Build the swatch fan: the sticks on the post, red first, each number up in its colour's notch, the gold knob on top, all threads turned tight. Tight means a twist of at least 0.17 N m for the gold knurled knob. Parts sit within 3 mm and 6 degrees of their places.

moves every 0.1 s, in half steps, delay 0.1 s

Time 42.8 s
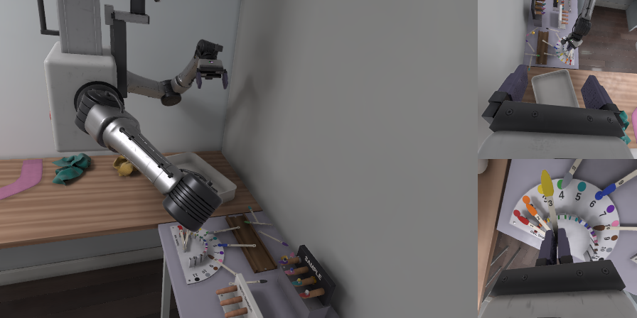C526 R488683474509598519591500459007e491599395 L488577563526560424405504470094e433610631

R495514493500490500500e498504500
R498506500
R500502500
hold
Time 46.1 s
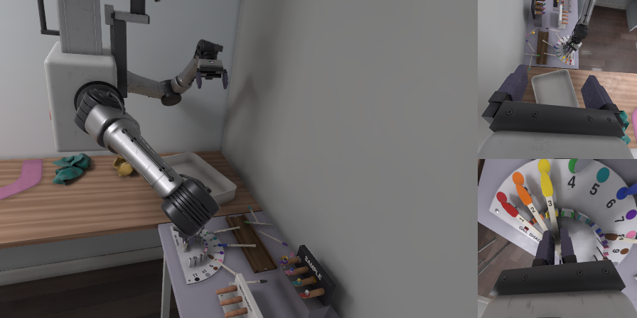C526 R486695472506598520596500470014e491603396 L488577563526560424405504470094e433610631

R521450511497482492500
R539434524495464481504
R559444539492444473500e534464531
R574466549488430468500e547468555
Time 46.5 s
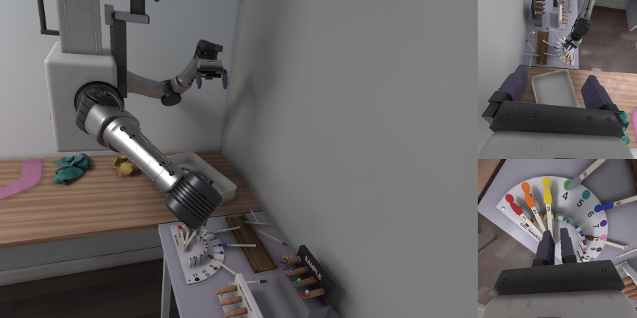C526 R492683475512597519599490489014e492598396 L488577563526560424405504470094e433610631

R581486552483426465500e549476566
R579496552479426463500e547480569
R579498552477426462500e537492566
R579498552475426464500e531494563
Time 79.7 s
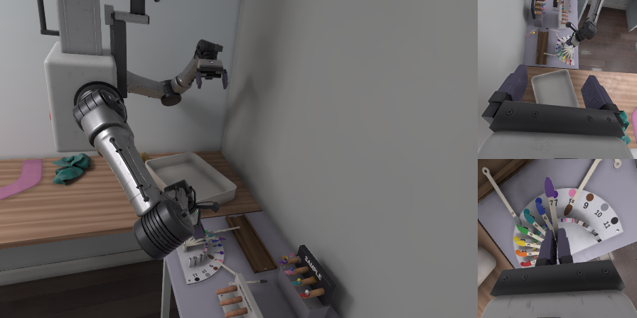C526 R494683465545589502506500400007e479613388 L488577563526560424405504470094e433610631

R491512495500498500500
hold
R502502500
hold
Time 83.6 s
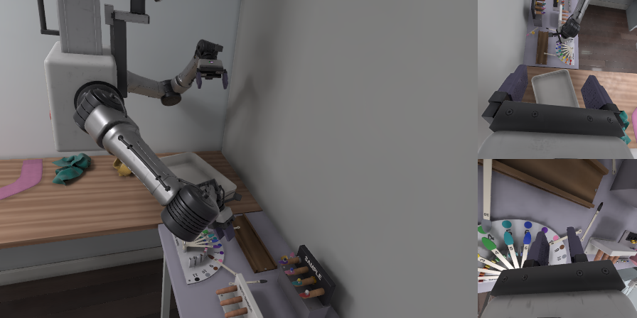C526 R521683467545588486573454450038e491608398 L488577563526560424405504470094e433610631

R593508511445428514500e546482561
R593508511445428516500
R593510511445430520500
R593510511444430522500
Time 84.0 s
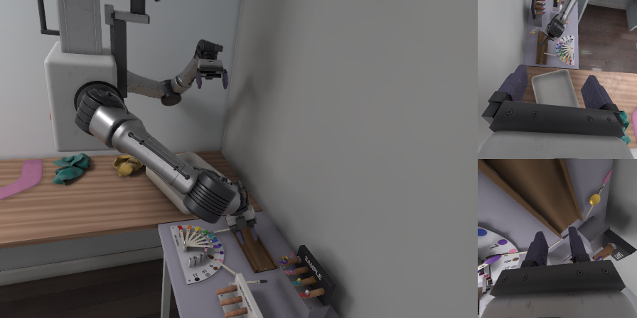C526 R542685469546585474589457514038e500605411 L488577563526560424405504470094e433610631

R589510511446434525500
R583514510450438525500
R567518510461450521500
R548518507471464516500
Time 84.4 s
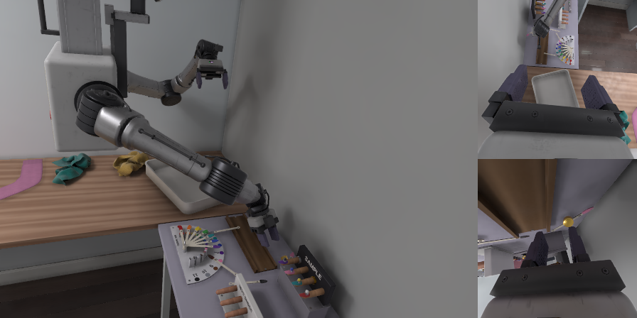C526 R561688471545581463575488565038e508603428 L489577563526560424405504470094e433610631

R526516502482478510500
R510512501e505502521
R500508500498498502500
R500502500
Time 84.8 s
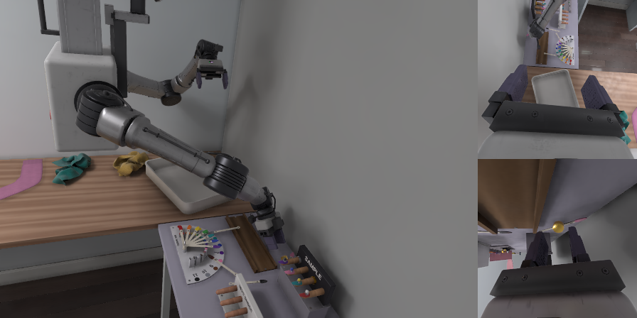C526 R566691472545580460566500575038e509604436 L488577563526560424405504470094e433610631

hold
hold
R507504493500496500500
R516510486500494500500
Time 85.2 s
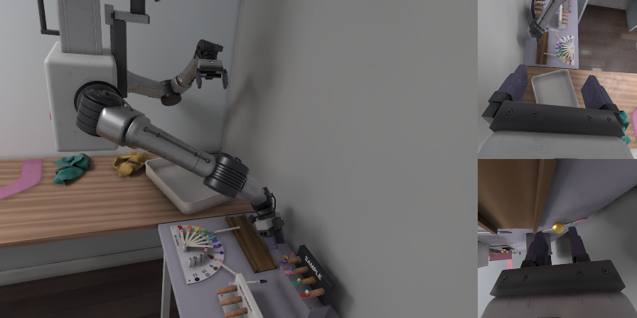C526 R566691472545580461565500576038e510604436 L488577563526560424405504470094e433610631

R526518475500490498500
R533524470500488498500
R528526474500492500500
R520524485500496500500
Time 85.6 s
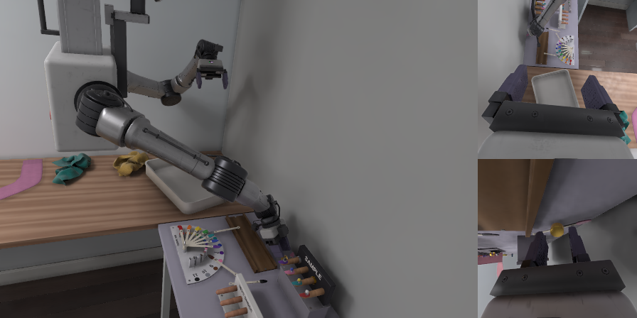C526 R572695466548580464560500580038e509606435 L488577563526560424405504470094e433610631

R513516494
R507508497
hold
hold
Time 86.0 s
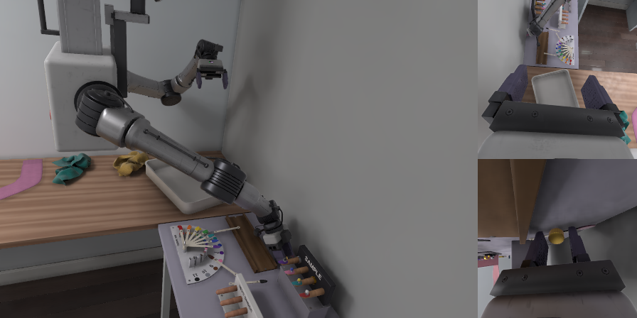C526 R575698465549580464559500581038e508609437 L488577563526560424405504470094e433610631

R500500500500500500462
hold
hold
hold
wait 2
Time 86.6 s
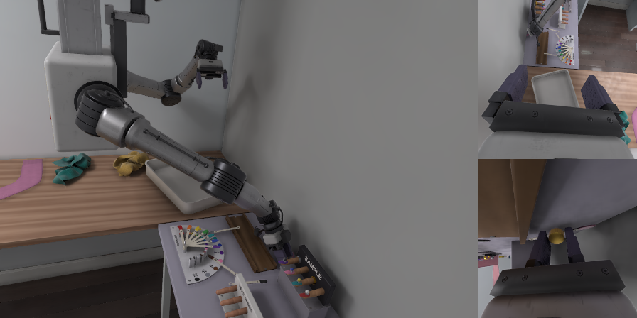C526 R575698465549580464559500581025e508609437 L488577563526560424405504470094e433610631

hold
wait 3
R500492500
R498480500502504500500
R488460498505524505500
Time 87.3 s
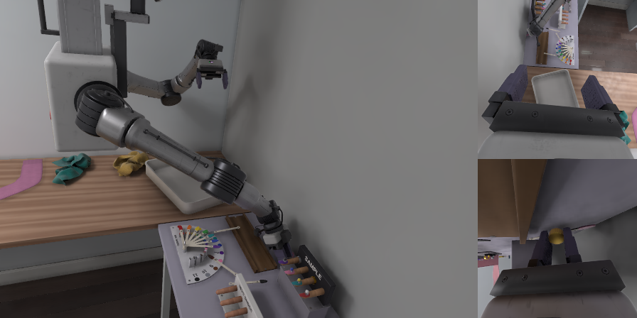C526 R574698465549580464559500581023e508608436 L488577563526560424405504470094e433610631

R474446498510548512500
R464456501518572515500
R453478501524592516500e503496505
R447494504529600512500e498506498
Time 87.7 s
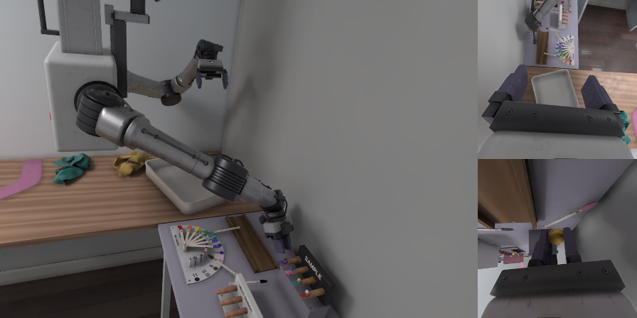C526 R570688465531585458582499557023e509604434 L489577563526560424405504470094e433610631

R448500509529600508500e494510487
R450502507530600502500
R454502510531600496500
R456504508530600490500
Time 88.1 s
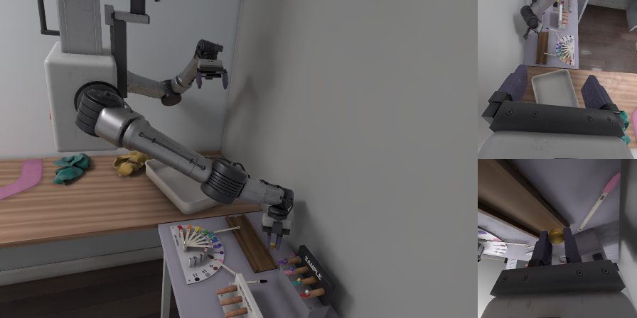C526 R559688466496595469599499485023e508606431 L489577563526560424405504470094e433610631

R458508508527600484500e475504434
R462518509521596481500
R469530508517586480500
R477540507512560486500
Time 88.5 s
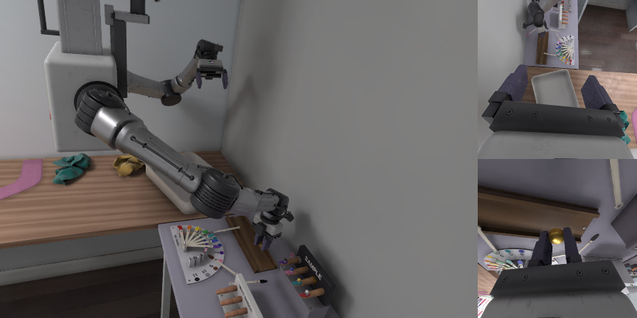C526 R550690468494600493563499422023e503608418 L488577563526560424405504470094e433610631

R488542502505532493500
R498530502503512496500
R500514500
hold
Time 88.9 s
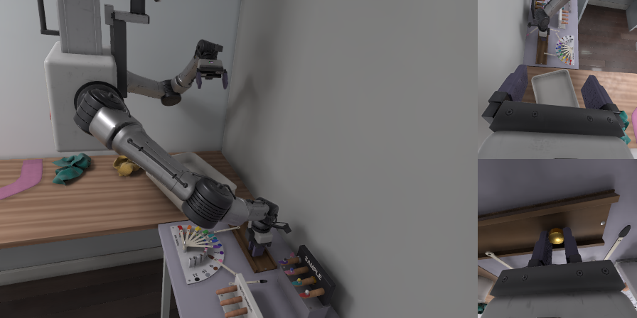C526 R546698469500600500537500407023e500612415 L488577563526560424405504470094e433610631

R500502500498500500500
hold
hold
R500498498500500500510
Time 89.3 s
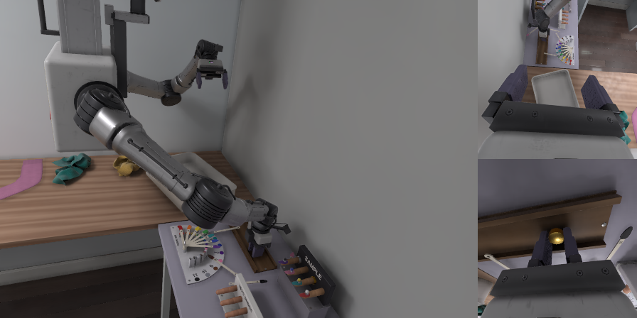C526 R546698469500600500537500407023e500612415 L488577563526560424405504470094e433610631

R500498498500500500507
hold
hold
hold
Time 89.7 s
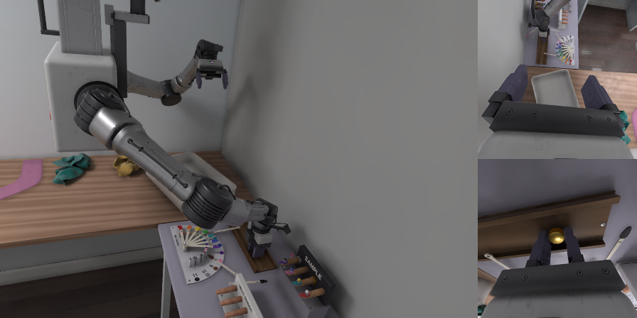C526 R546698469500600500537500407032e500612415 L488577563526560424405504470094e433610631

hold
hold
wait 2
R500488500
R504468499500500498500
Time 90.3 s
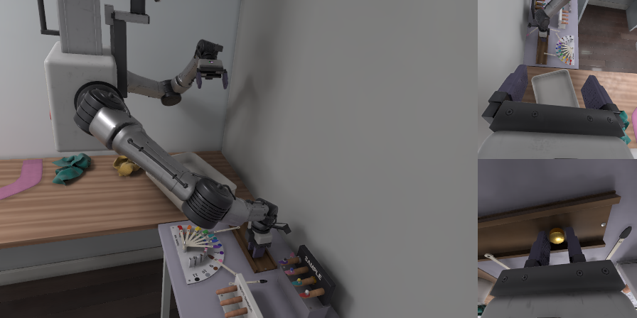C526 R546698469500600500537500407030e500612415 L488577563526560424405504470094e433610631

R523436493505500491500
R548418487509498479488e499456465
R586440478515496464500e496468471
R609476473521496454500
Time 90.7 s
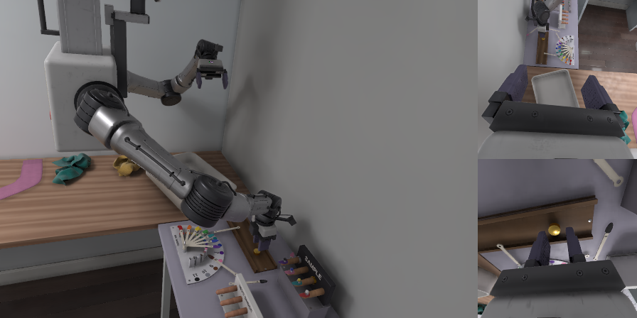C526 R551686467508600503538500407030e499606410 L488577563526560424405504470094e433610631

R596504476518498458500
R571516482513498467500
R540518492507498481500
R515514496
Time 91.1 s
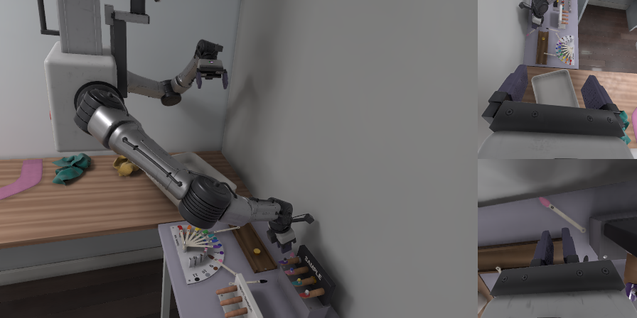C526 R571684462536592516540500408018e498607408 L488577563526560424405504470094e433610631

hold
R500504500
hold
hold
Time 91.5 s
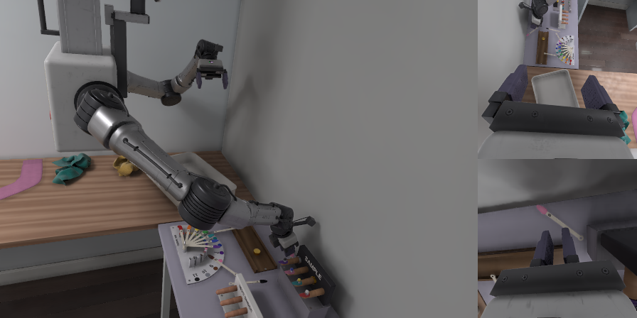C526 R573686462538591517540500408018e498608409 L488577563526560424405504470094e433610631

R504512503502500500500
R508524503502500502500
R515538508
R521548511
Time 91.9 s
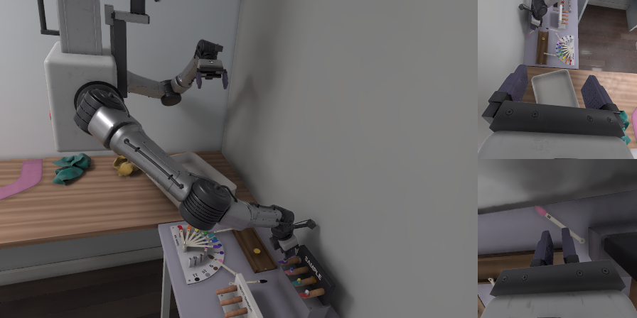C526 R575690463538591517540501408018e498610411 L488577563526560424405504470094e433610631

R519546511
R515534506
R510520503
R504510501
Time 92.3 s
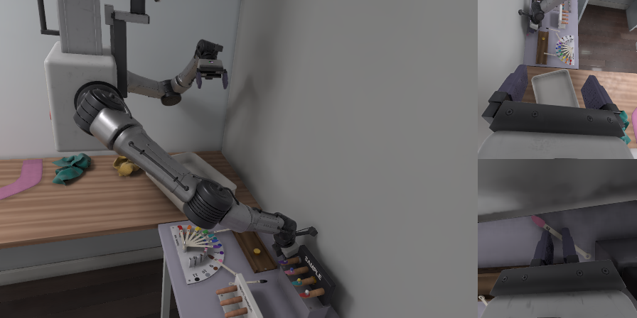C526 R578698464537591517540501408018e500616419 L488577563526560424405504470094e433610631

R500504502
R497504506
R494502515
R488502525e505496507
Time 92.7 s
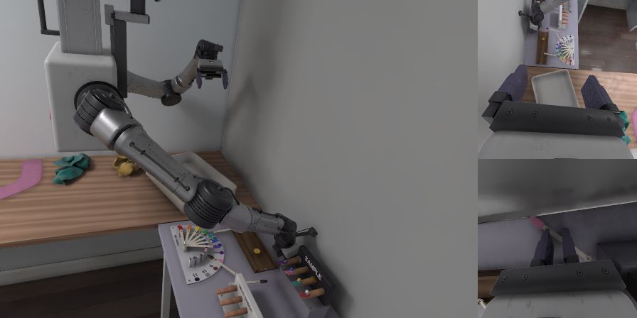C526 R579699465538591517540501408018e500617420 L489577563526560424405504470094e433610631

R486504530
R485504532
R483504534
R483504536
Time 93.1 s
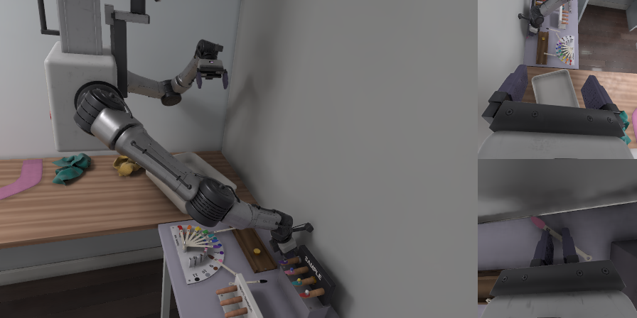C526 R576699471538591517540501408018e501616422 L489577563526560424405504470094e433610631

R483504536
R483504534
R486504528
R489502523
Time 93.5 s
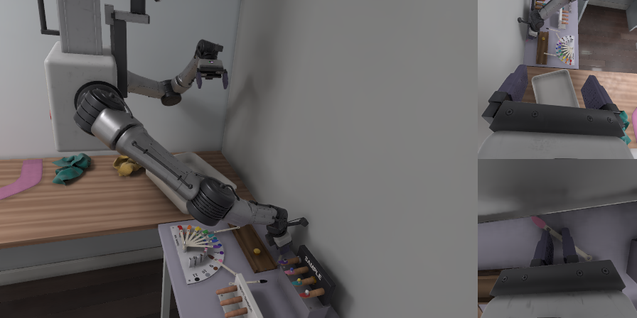C526 R573699478538591517540500408018e501617424 L489577563526560424405504470094e433610631

R492502515
R495502509
R497496504
R498486502500498500500
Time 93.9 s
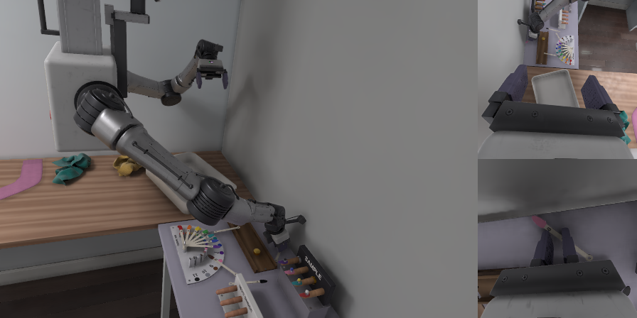C526 R572699481538591517540501408018e501617425 L489577563526560424405504470094e433610631

R499466496500486500500
R499452490500470502500e506462471
R498458484500450502500e506460471
R494472483502436500500e500474474
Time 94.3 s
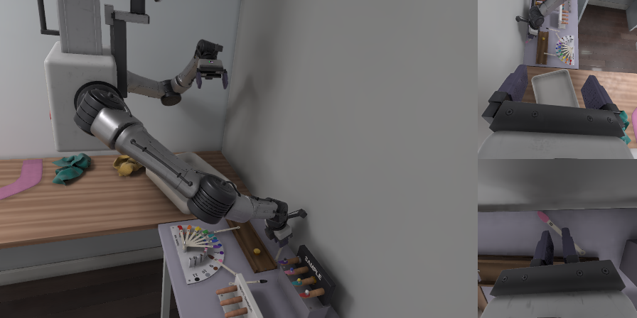C526 R571691480534591523554501416018e502613421 L488577563526560424405504470094e433610631

R492480483504430499500
R493484481505428495500
R494488485505442493500
R495494491505464495500
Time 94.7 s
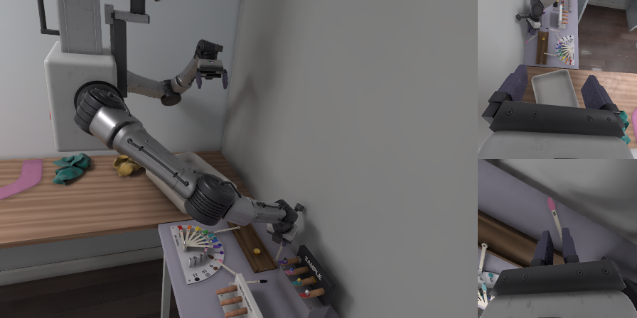C526 R570687476520590539588501453018e501610416 L488577563526560424405504470094e433610631

R498500498502482498500
hold
hold
hold
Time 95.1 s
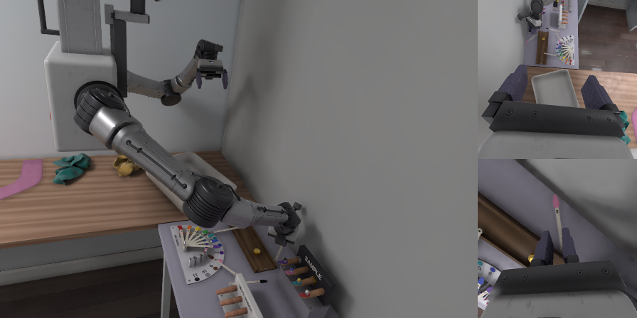C526 R569687475516589543593500464018e500611415 L488577563526560424405504470094e433610631

hold
R500510498
R500522498500502500500
R500538498
R500548498500502500500
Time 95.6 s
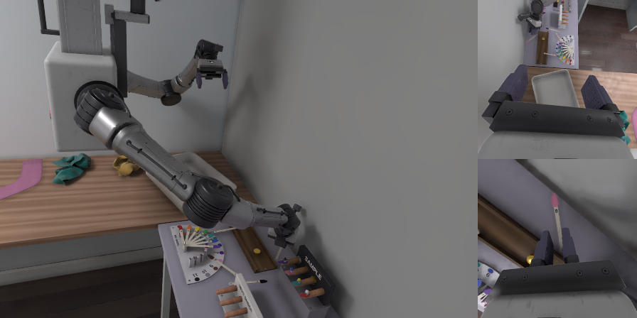C526 R569689475517589542593500463018e500612416 L489577563526560424405504470094e433610631

R500544498
R500534500
R502520500
R500510500
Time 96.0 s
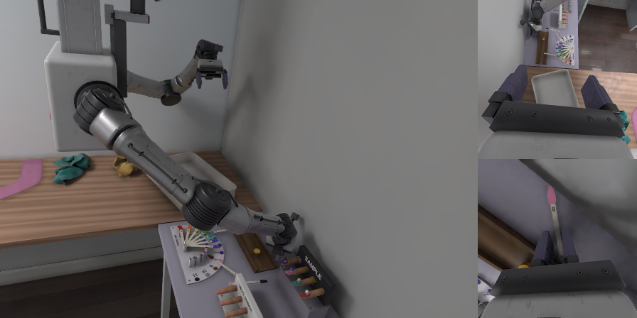C526 R569698475517589542593500462018e499618420 L488577563526560424405504470094e433610631

hold
R500502500500500500482
hold
hold
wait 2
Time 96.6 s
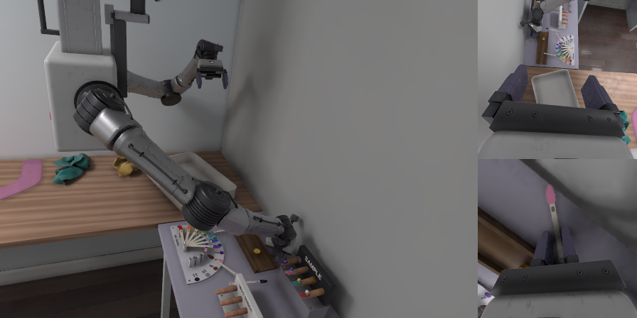C526 R570699475517589542593500462018e499619421 L488577563526560424405504470094e433610631

hold
hold
hold
R498490500
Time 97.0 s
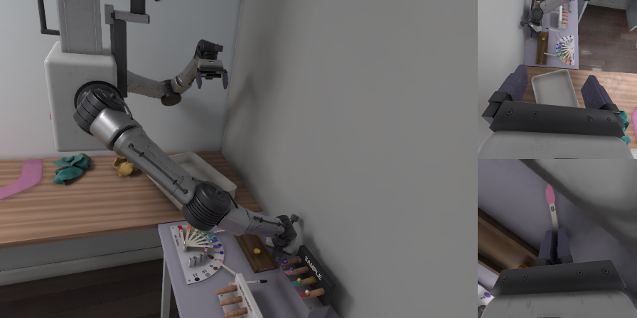C526 R570699475517589542593500462007e499619421 L489577563526560424405504470094e433610631

R494472499500502500500
R479444495498514500500e498450445
R453428491500526500500e491432420
R429442486502536500500e476446416
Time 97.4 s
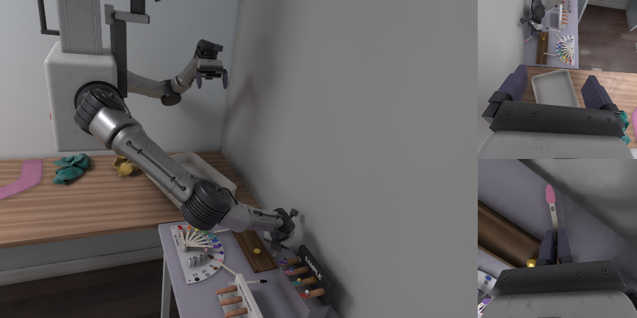C526 R566691474521589540590499456007e499614415 L489577563526560424405504470094e433610631

R415466486502542502500e457484423
R407482487500548502500e445514431
R399488483500554502500e436530438
R394490479500560500500e435528444
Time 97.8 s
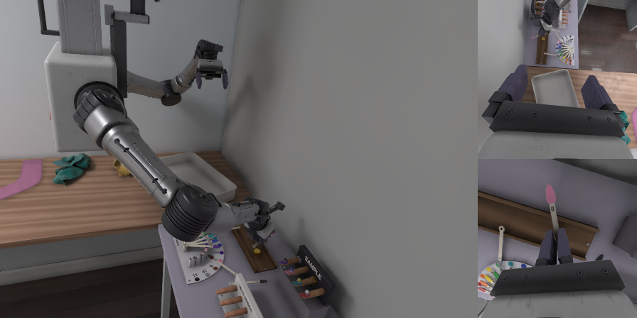C526 R548684471532589531571500429007e491608398 L488577563526560424405504470094e433610631

R388492478500562500500
R384494479500564500500
R382496477500564500500
R382498477500564500500
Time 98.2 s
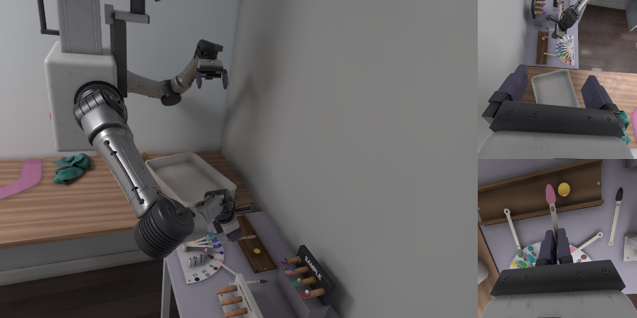C526 R523682466543589514531500405007e479613388 L488577563526560424405504470094e433610631

R386502478500562500500
R396508481500556500500
R417518486500544500500
R443522490500530502500e491526509
